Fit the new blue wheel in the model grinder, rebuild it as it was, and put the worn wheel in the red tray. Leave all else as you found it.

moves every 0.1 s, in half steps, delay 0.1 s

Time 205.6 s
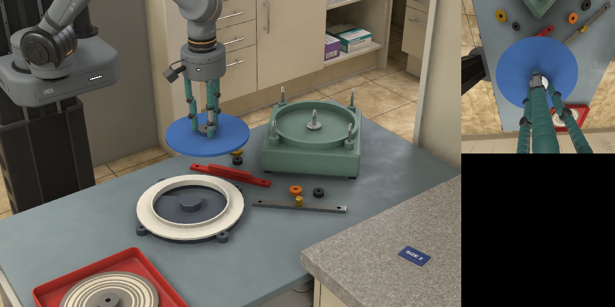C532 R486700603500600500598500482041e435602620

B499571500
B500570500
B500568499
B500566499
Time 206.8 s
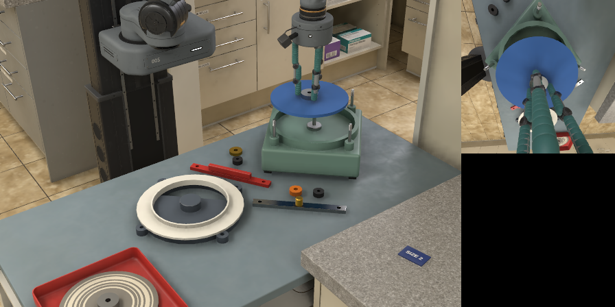C532 R548700645500600499598500482041e497602661

hold
hold
R498498498 B500500500
R498512502
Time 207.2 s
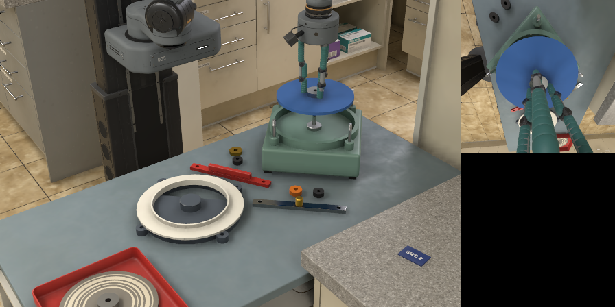C532 R551700647500600500598500482041e500602663

R501530504
R501534504
R498524500
R498510500
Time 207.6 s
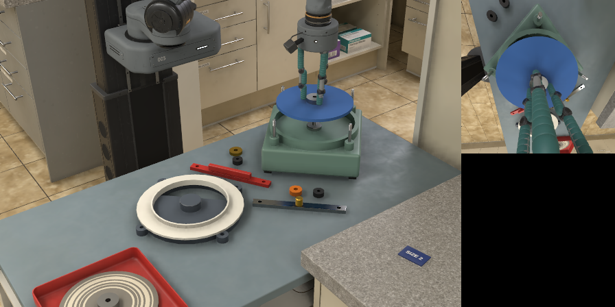C532 R551707647500600499598500482041e502604662

hold
hold
hold
hold
R500500502
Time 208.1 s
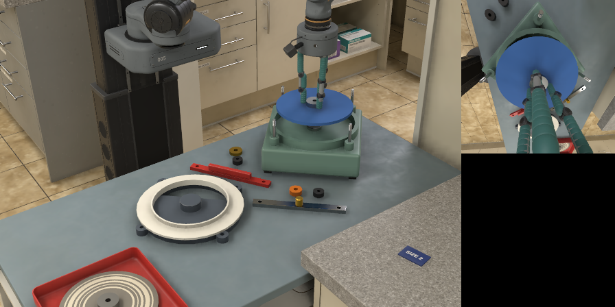C532 R551708647500600500598500482041e502604662

R503506504
R503508504
R500508502
R498508500
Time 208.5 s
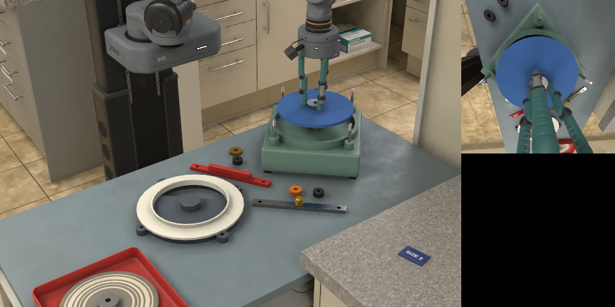C532 R552710648500600500598500482041e504605662

R498508500502500500500
hold
R500498500
hold
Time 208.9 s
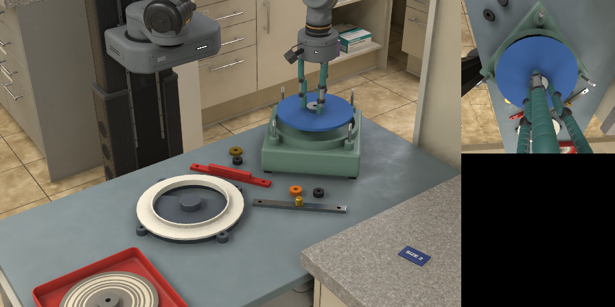C532 R551712647500600500598500482041e504606661

hold
hold
R500508500
R500520500
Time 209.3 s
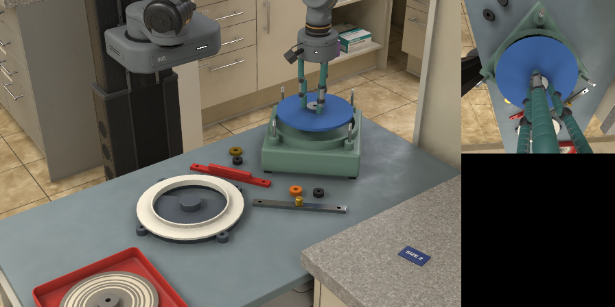C532 R551713647500600500598500482041e504606661

R498516500
hold
hold
R498510500
R498520500
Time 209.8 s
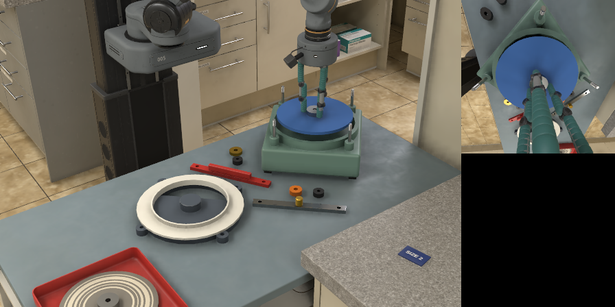C532 R551715647500600500598500482041e505607661

R498530500
R498538500
R500534500
R500510500
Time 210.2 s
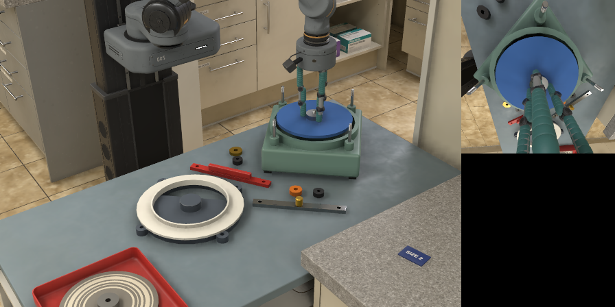C532 R551721647500600500598500482041e507610660

hold
hold
hold
R500500500500500500515
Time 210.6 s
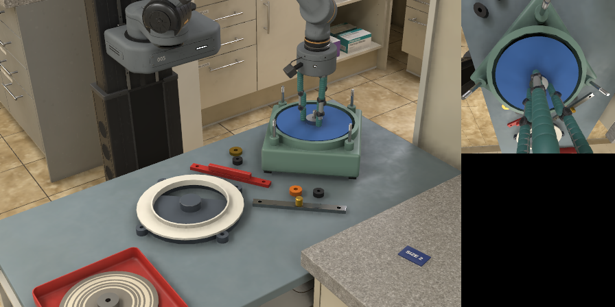C532 R551721647500600500598500482041e508610660

hold
hold
hold
hold
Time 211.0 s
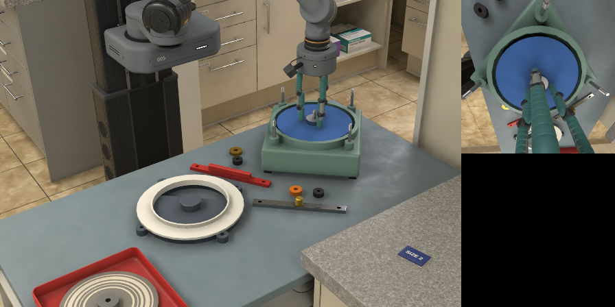C532 R551721647501600500598499482055e508610660

hold
hold
hold
R500476500
R500448500
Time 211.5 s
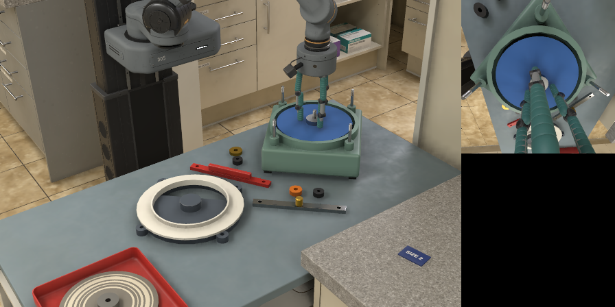C532 R551721647500600500598500482056e507609660

R496422501
R484410501500500500490
R453426502
R418454501
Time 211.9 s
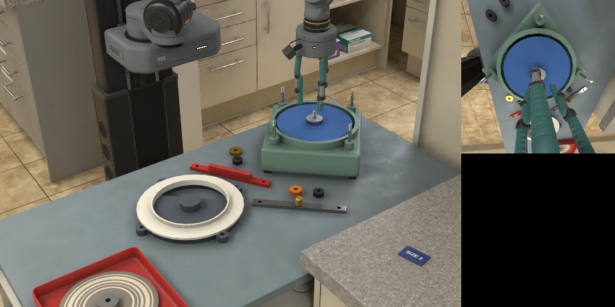C532 R549704648501600500598499482052e497600663

R396480501500500502500
R390494501
R388500503
R388502503
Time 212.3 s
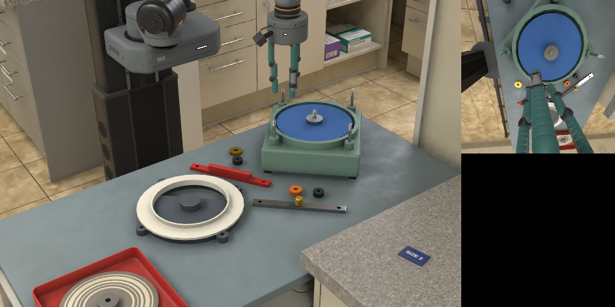C532 R527700648501600500598499482046e478593664

R390506502
R396516503
R423550502
R451582502
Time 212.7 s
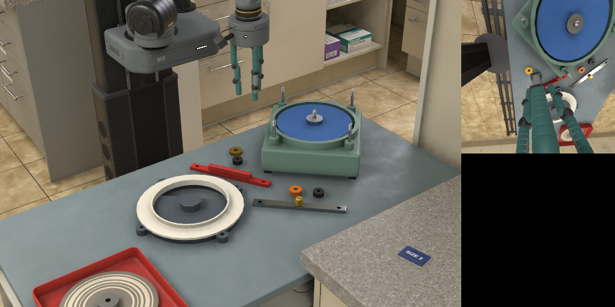C532 R505703648501600500598499482046e465590664

R476602501e550538465
R488606500e556556464
R490598500e561558469
R494584501
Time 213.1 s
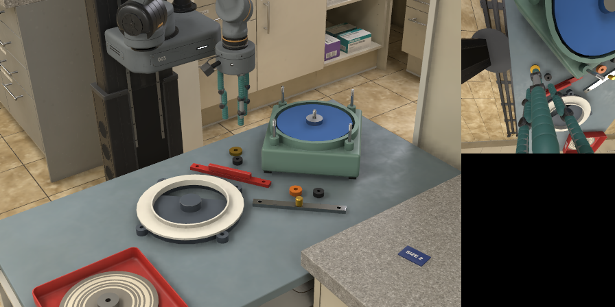C532 R499725649500600500598500482046e477600657

R500564500
R500542500
R498518500
hold
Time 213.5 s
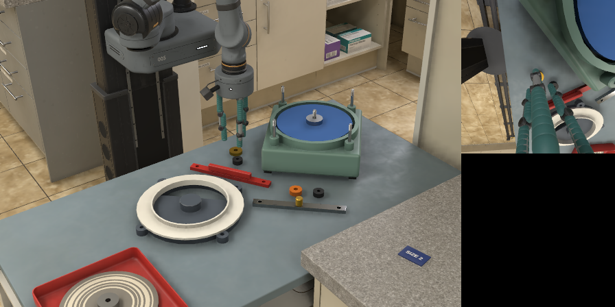C532 R499737649500600500598500482046e484607654

R502500500
R502500500
hold
hold
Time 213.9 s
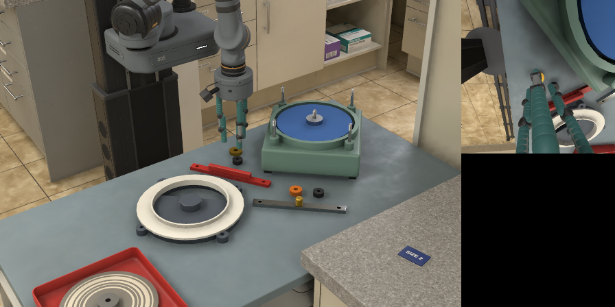C532 R499738649500600500598500482046e484607654

R502514500
R502526500e505526497
R502532500e507532496
R498528500
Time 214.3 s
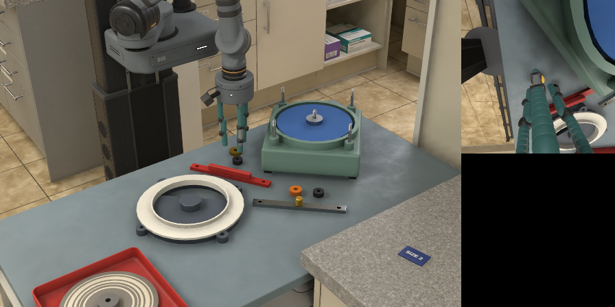C532 R499742649500600500598500482046e486611653

R500520500
R502510500
R500504500
hold
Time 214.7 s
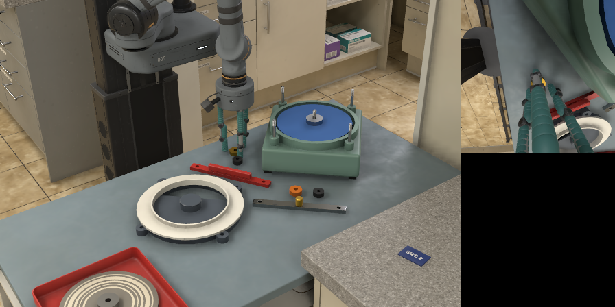C532 R499745649500600500598500482046e487614653

hold
R500500500500500500484
hold
hold
hold
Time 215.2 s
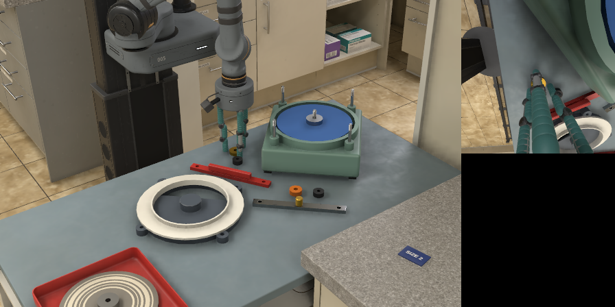C532 R499745649500600500598500482036e487614653

hold
hold
hold
R500500500500500500495
hold
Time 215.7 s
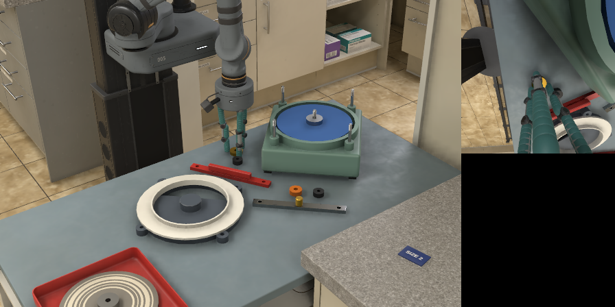C532 R499745649500600500598500482033e487614653

hold
hold
hold
R500478500
R502452500e458464515
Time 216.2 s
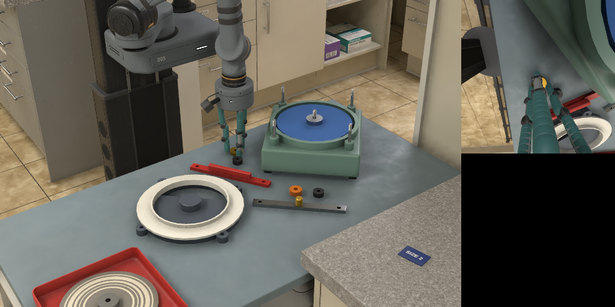C532 R499743649500600500598500482033e486612653

R504426501e443444522
R508408500
R514400499
R518400500
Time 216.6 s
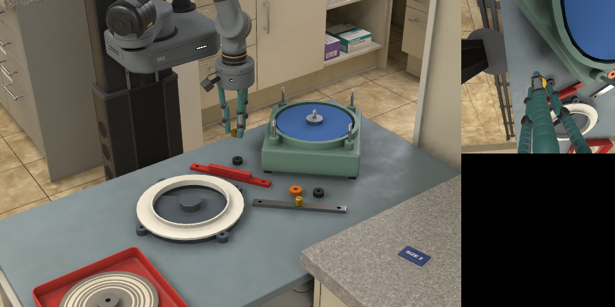C532 R500727649501600500598499482033e477603657

R520398500
R527400501
R543416499
R565438499
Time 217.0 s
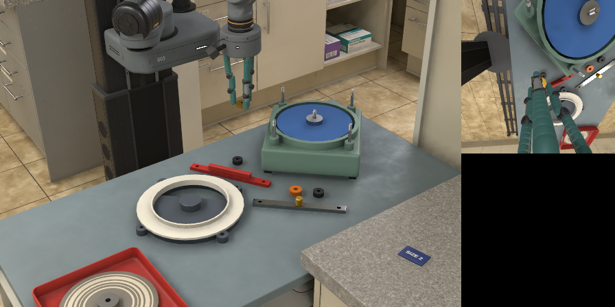C532 R505706649501600500598499482033e465593662

R587468498
R602492497
R608502498
R608502498
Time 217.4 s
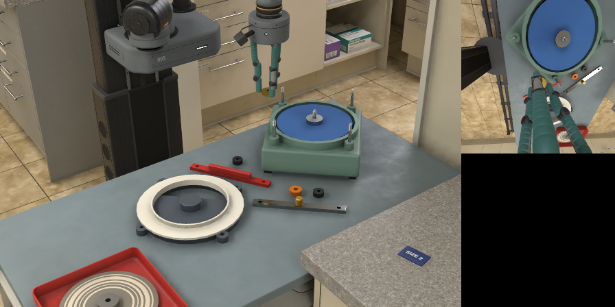C532 R524700648499600501598501482033e474594662

R606502498
R600508500
R581528497
R557546498
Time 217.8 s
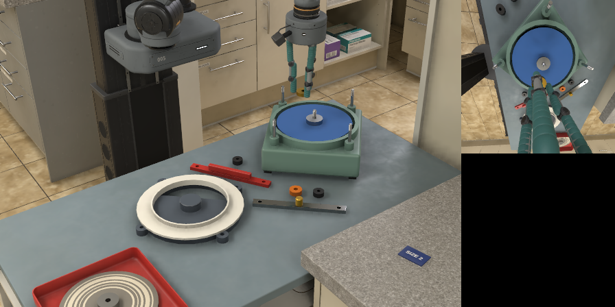C532 R547702648499600501598501482033e497603661

R528546498
R508534500
R498518500
hold
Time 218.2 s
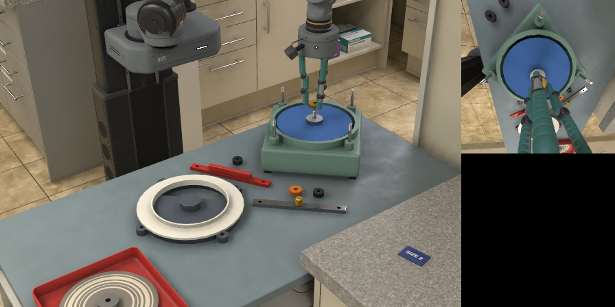C532 R551710648500600500598500482033e502607661

hold
R500500500
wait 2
R500504500
R500508500498500500500
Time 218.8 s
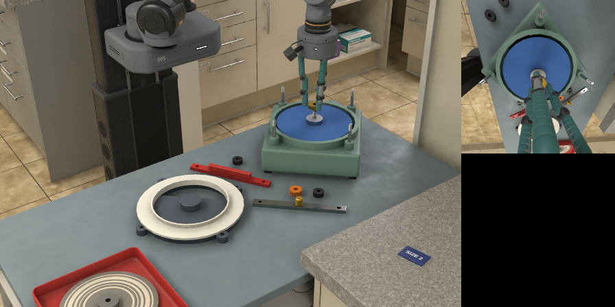C532 R551710648500600500598500482033e502607661

R500512500
R500512500
R500512498
R500512498
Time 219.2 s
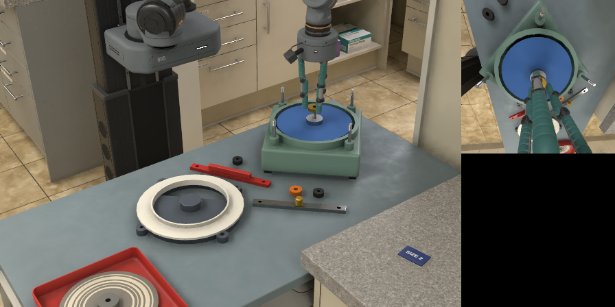C532 R551713648500600499598500482033e503609661

R500508500
hold
hold
hold
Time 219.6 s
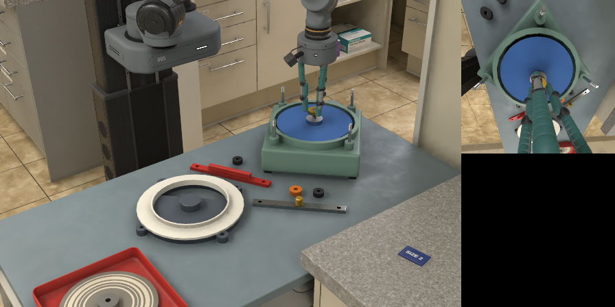C532 R551714648500600499598500482033e503609661

R500512500
R500524500
R500524500
R500514500
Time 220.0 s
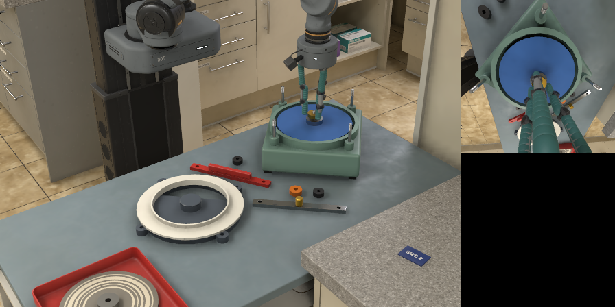C532 R551718648500600499598500482033e504611660

hold
R500502500
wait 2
R500502500500500500513
hold
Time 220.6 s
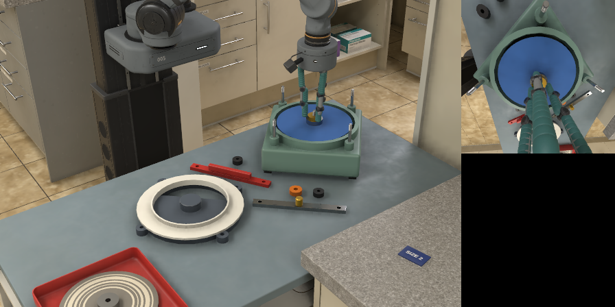C532 R551718648500600500598500482033e505611660

hold
hold
hold
hold
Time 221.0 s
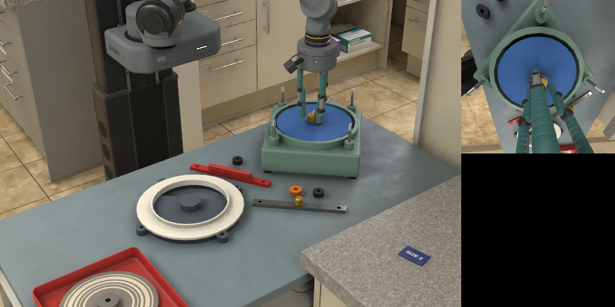C532 R551719648500600500598500482046e505611660

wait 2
R500478500500496500500
R500452498500490500500
R498426490500488500500
R494418479500488500495
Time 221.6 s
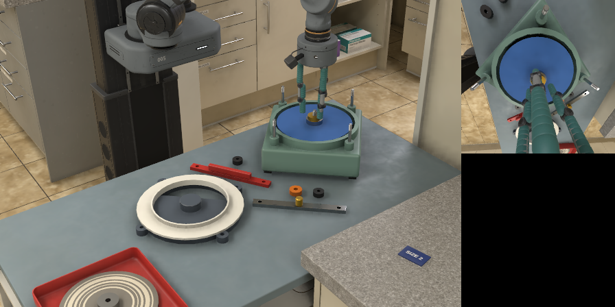C532 R551712647500600500599500486046e501607661

R485438448500490500500
R475466417500490502500
R469488400500488502500
R469498398500488500500
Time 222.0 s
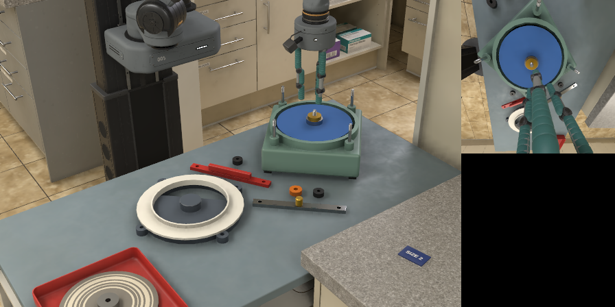C532 R548700637500600499600500493041e497605657

R467502399500488500500
R467502399500488500500
R469510400500488500500
R472522406500490500500
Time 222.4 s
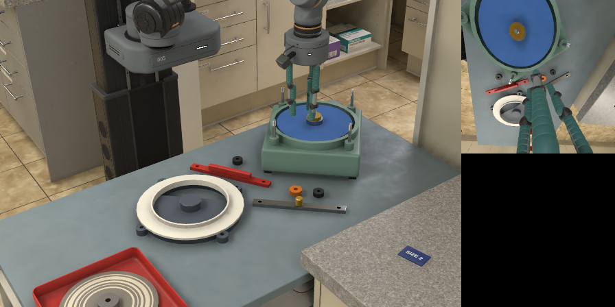C532 R541700615500600500600500503041e494608645

R480554433498490500500
R488586462498488498500
R494602481498488498500e504550473
R498602488498488500500
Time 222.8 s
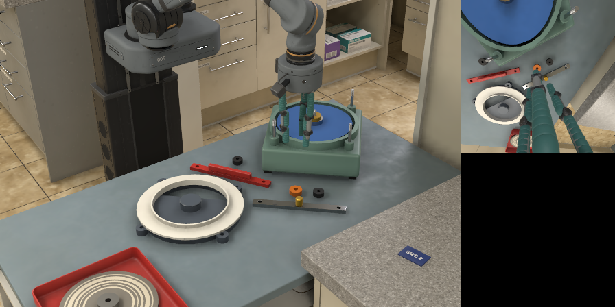C532 R536714600500600500599500512041e495619634

R498594492498488500500
R502584498500490498500
R500562500500492498500
R500538500
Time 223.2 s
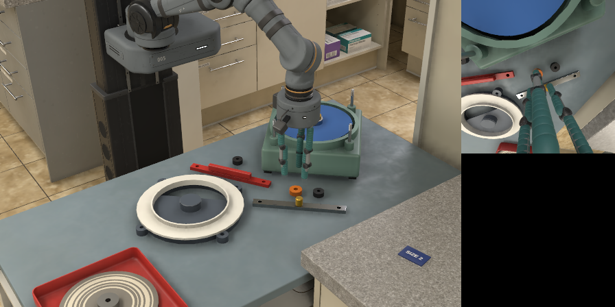C532 R536732598499600500598501519041e497628630

R500518500498498498500
hold
R500500500
hold
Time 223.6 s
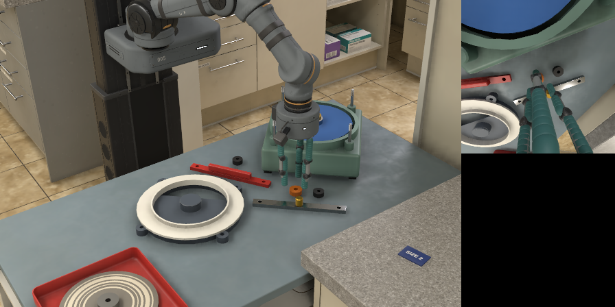C532 R536737598500600499598500522041e498631630

hold
R500514500
R500528502
R502534502
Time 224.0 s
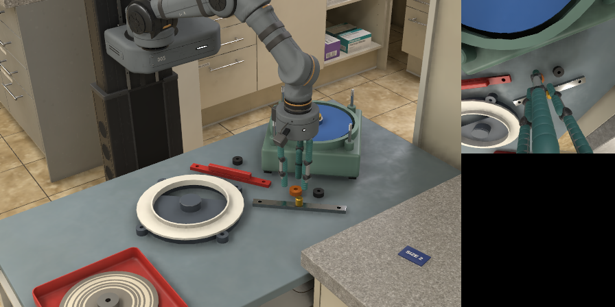C532 R536740598500600499598500521041e499632629

R502528500
R500520500502500500500
R500510500
R500504500
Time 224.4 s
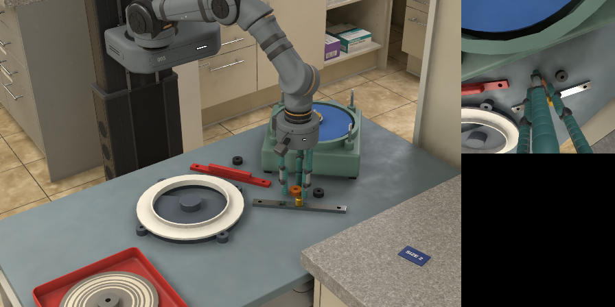C532 R536744598500600500598500521041e500635629

hold
hold
R500500500498500500484
hold
R500500500500500500500
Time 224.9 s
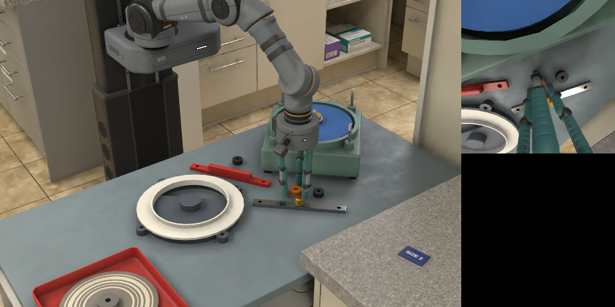C532 R536745598500600500598500522039e500636629

hold
hold
hold
R500500500500500500494
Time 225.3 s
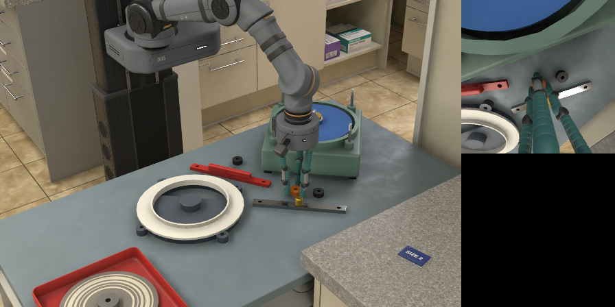C532 R536745598500600500598500522029e500636628

hold
hold
hold
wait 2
R500478500500496500500
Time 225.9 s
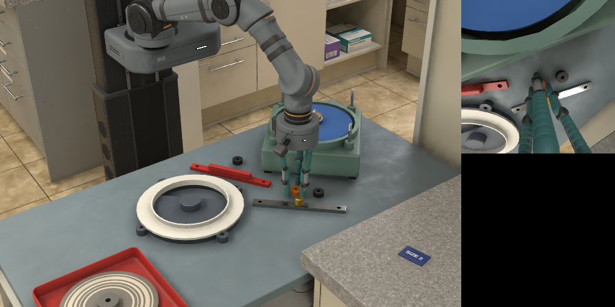C532 R536745598500600500598500522029e500636628

R500452500500492500500
R500426502500490500500
R502410508500492502500
R505400513500492502500
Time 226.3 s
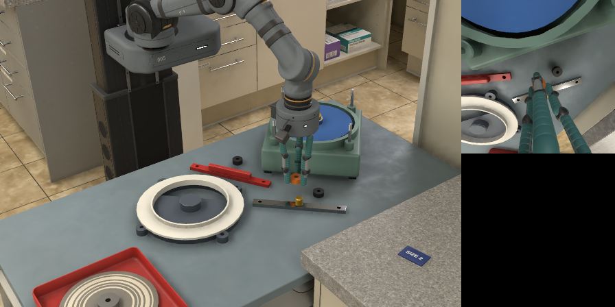C532 R536733598501600499596500527029e498629630

R506398517500492502500
R506398521502490502500
R508402527502490502500
R513416542500492500500
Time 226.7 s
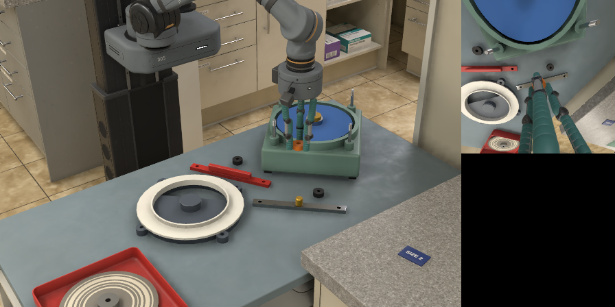C532 R537711602500600500594500533029e495617636

R521436563500492500500
R525464583500490502500
R530488594500490502500
R533500599502492502500
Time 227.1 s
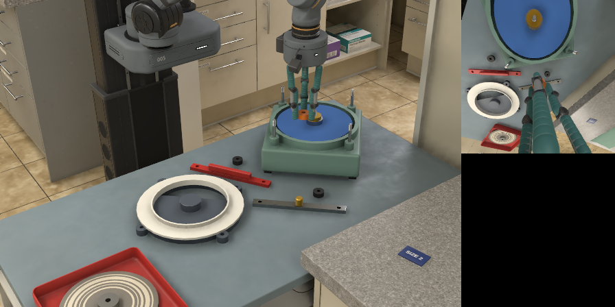C532 R542699619500600499591500540029e494607648

R531500600502492500500
R531502598500492500500
R530508596500490500500
R524528577502490500500e516510529
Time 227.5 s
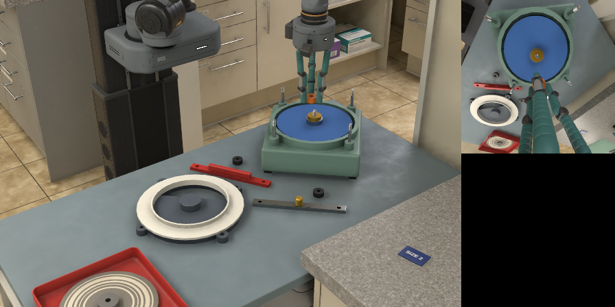C532 R549700641500600499589500546029e498604659

R517546552502492500500
R507546523502494500500
R501536506
R500518500
